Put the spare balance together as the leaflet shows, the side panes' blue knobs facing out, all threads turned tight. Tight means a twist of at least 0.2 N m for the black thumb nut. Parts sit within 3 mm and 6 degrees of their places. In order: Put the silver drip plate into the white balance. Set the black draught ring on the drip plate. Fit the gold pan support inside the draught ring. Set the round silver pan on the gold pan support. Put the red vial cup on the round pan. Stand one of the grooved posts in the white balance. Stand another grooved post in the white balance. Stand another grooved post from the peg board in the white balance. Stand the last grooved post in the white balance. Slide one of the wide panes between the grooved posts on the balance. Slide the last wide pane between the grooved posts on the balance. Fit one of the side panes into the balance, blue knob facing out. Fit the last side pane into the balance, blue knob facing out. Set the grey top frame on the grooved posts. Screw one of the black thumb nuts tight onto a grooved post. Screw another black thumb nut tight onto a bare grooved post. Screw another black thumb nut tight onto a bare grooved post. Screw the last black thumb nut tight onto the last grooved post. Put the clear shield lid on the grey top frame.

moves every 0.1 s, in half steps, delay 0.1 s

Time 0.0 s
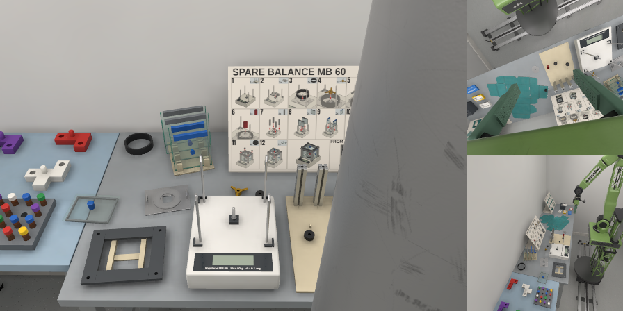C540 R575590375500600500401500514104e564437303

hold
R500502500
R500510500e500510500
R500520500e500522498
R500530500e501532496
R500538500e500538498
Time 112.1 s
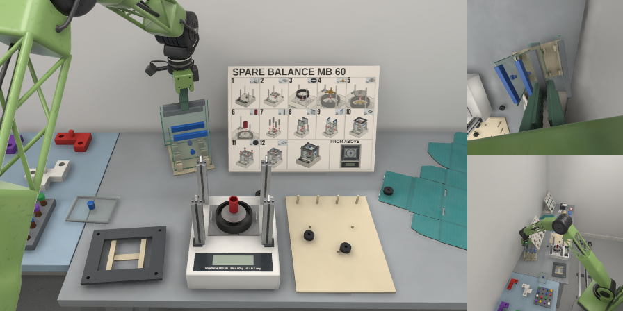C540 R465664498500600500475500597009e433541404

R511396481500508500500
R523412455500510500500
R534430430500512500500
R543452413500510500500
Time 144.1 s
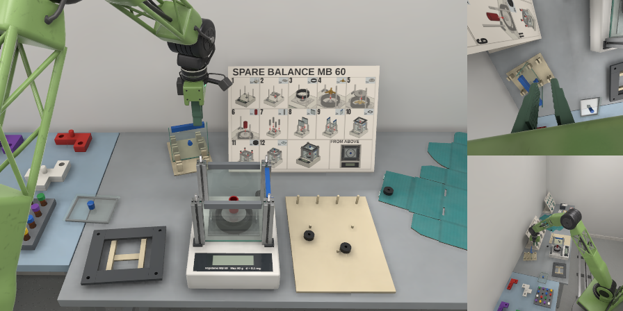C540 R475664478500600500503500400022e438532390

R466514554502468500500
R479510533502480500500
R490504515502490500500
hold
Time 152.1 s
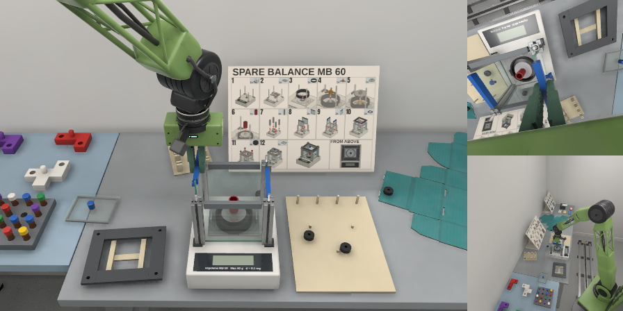C540 R480654414500600500400500503009e433509346

R500546500
R500532500
R500522500
R500518500
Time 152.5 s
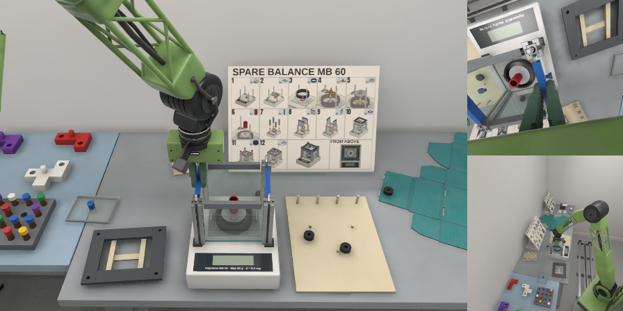C540 R481663414500600500400500503009e437512353

hold
hold
R500500498500500502510
hold
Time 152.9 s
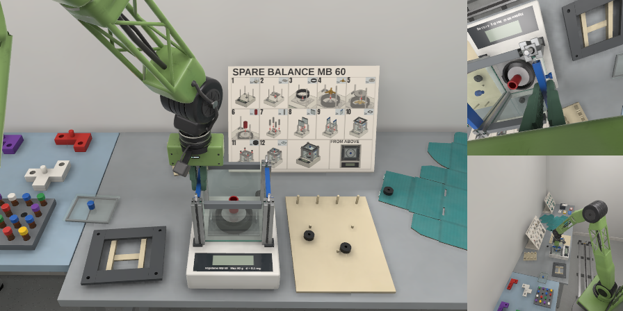C540 R481665414499600500400499503010e438513354

R500500500500500500500
hold
hold
hold
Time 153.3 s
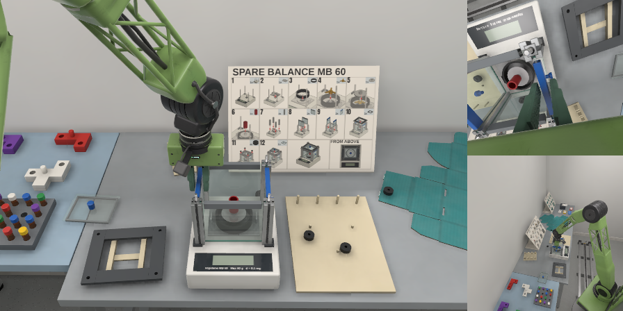C540 R481665414499600500400499503019e438513354

R500488500
R500470500500496500500
R498446500500482500500
R492432499500466500500
R478444499500450500500
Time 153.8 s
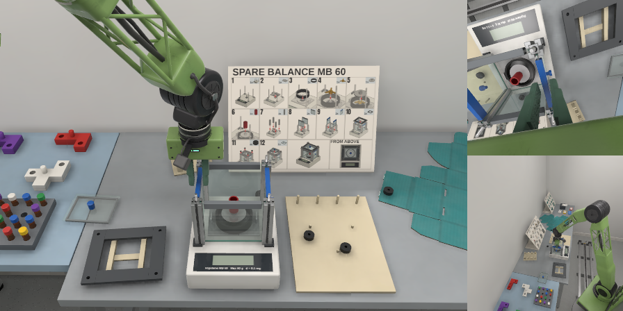C540 R480657414499600500400499494019e434509348

R462474501500440500500
R445518504500434500500
R429550502500434500525
R419570503500434500500
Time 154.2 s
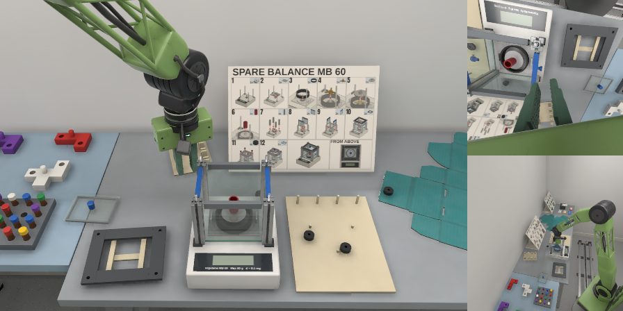C540 R473653414499600500410499457019e429508346

R417576502500434500500
R417576500500434500500
R417576500500436500500
R417576502500436500500
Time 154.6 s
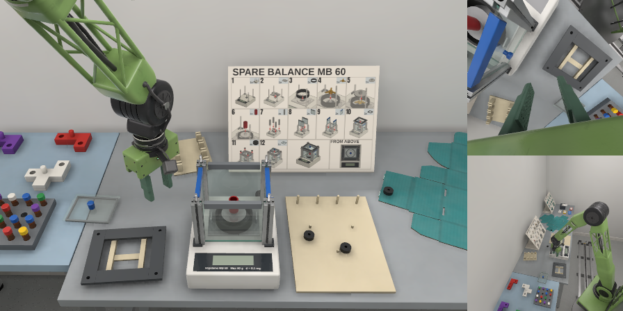C540 R453671414500600499446500416044e425512359

R419576503500436500500
R433578503500438500500
R452574499500446502500
R476558501500460502500
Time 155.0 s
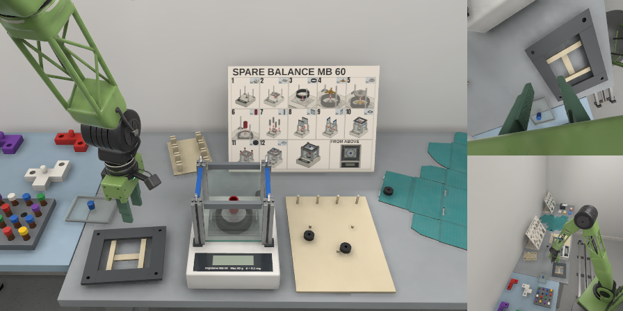C540 R438687414501600499490500401044e423519374

R492538501502476500500
R498518500502488500500
R500506500
hold
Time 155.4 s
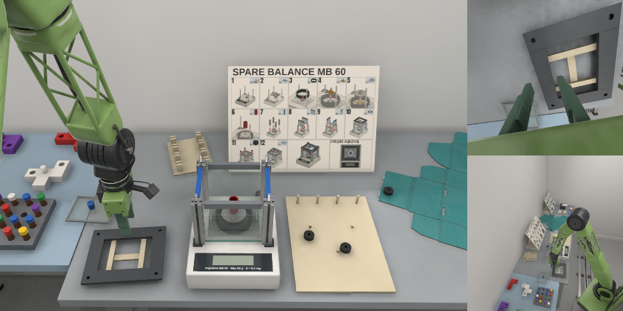C540 R436695415500600500506500400044e424522380

R500500500
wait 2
R500510500
R498522500
R498538500
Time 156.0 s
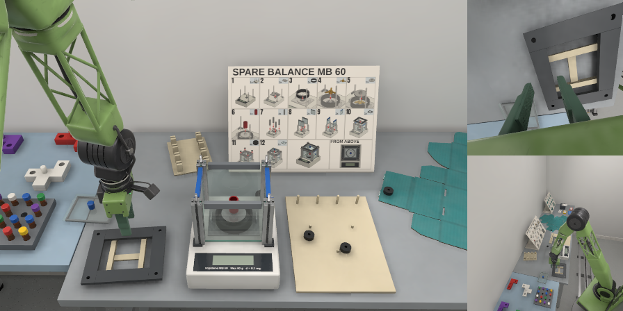C540 R436695414500600500506500400044e424522380

R498546500
R498540500
R500528500
R500512498
